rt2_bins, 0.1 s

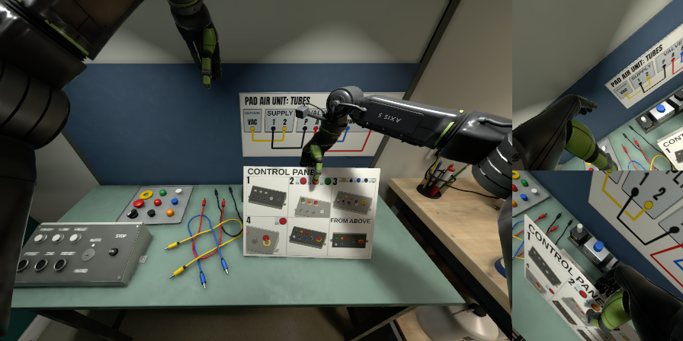R 529 -170 242, -50 2 -86, 84 22 -49, 38, tips 15 22 124, 21 73 125, 4 75 125, -12 75 122, -28 77 109. L 581 109 504, 0 0 -100, -100 0 0, 96, tips 15 12 123, 21 -106 124, 4 -106 125, -13 -107 122, -28 -104 102. Base. Head 0 37. Camera 111 0 576, 80 1 -60, 1 -100 0

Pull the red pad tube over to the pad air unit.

0 127 128 128 128 128 128 148 128 128 128 128 128 128 128 128 128 128 128 128 128 128 128 128 128 128 128 128 128 0 128 128 128 128 128 128 128 128 128 128 128 128 128 128 128 128 128 128 128 128
